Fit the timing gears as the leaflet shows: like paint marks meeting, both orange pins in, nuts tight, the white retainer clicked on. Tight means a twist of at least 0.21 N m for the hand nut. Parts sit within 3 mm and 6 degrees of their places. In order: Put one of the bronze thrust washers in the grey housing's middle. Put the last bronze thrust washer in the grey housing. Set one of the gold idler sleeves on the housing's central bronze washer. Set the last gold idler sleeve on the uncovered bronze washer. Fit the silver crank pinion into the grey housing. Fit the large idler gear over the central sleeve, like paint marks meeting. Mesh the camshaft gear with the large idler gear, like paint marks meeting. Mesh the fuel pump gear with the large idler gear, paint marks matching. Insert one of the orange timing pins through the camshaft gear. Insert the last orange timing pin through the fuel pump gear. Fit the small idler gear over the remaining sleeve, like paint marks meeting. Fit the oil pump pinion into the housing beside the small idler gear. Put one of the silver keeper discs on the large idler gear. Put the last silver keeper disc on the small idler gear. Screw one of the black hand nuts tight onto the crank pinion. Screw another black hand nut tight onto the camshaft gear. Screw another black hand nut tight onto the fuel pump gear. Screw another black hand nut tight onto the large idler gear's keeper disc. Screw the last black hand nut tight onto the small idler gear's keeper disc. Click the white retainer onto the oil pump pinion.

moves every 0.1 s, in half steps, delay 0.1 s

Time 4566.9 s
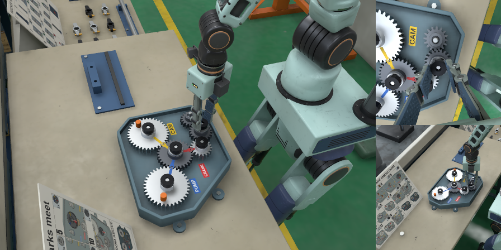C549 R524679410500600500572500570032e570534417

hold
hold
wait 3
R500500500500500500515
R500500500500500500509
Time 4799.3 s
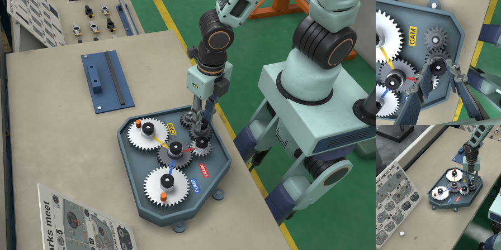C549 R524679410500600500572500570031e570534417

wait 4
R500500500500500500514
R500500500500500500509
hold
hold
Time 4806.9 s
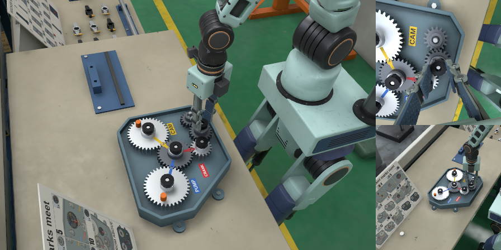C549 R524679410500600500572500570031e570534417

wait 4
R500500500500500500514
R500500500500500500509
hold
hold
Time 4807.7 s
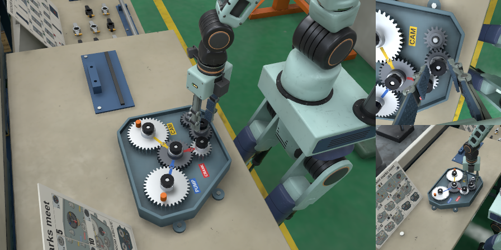C549 R524679410500600500572500570040e570534417

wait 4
R500500500500500500478
hold
hold
hold
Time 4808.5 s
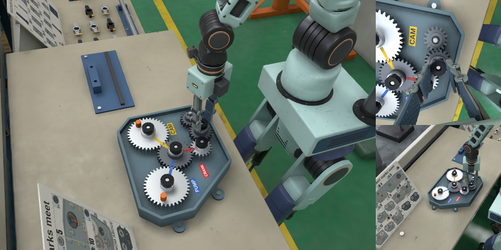C549 R524679410500600500572500570032e570534417

hold
hold
hold
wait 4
R500500500500500500514
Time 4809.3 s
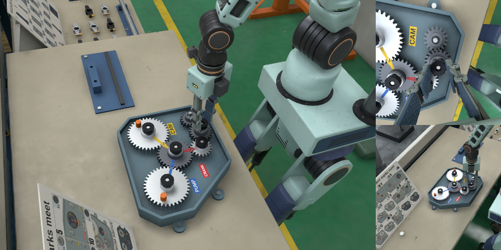C549 R524679410500600500572500570031e570534417

R500500500500500500509
hold
hold
hold
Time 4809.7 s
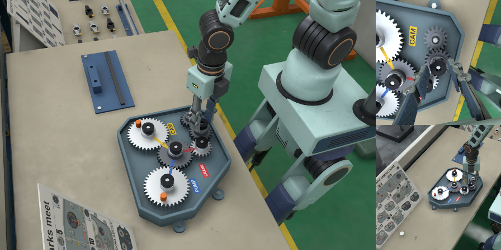C549 R524679410500600500572500570041e570534417

hold
hold
hold
R500500500500500500478
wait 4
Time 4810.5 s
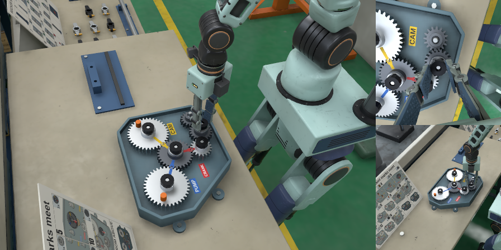C549 R524679410500600500572500570032e570534417

hold
hold
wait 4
R500500500500500500515
R500500500500500500509
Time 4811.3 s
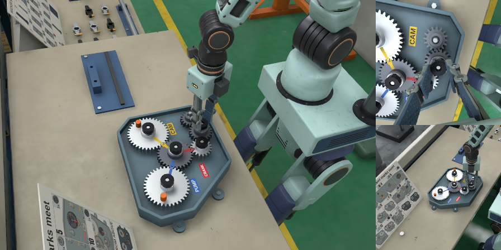C549 R524679410500600500572500570031e570534417

hold
hold
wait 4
R500500500500500500478
hold
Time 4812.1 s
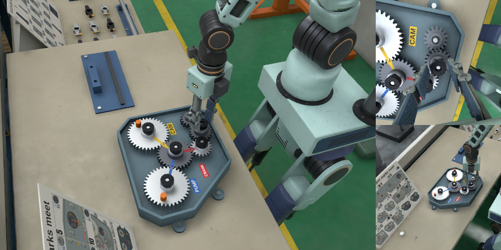C549 R524679410500600500572500570040e570534417

hold
hold
hold
hold
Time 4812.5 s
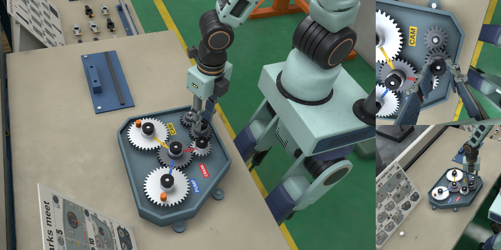C549 R524679410500600500572500570032e570534417

hold
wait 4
R500500500500500500515
R500500500500500500509
hold
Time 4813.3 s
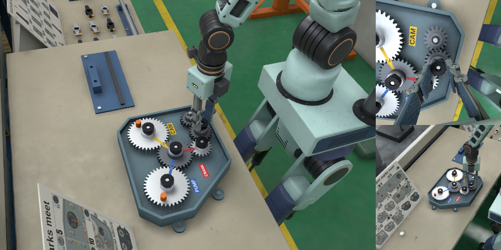C549 R524679410500600500572500570034e570534417

hold
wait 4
R500500500500500500478
hold
hold
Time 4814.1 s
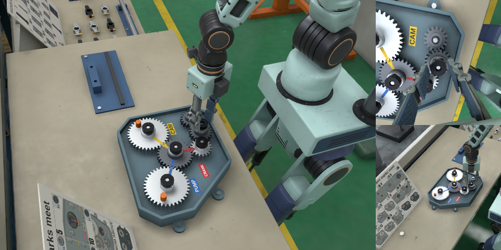C549 R524679410500600500572500570037e570534417

hold
hold
hold
hold
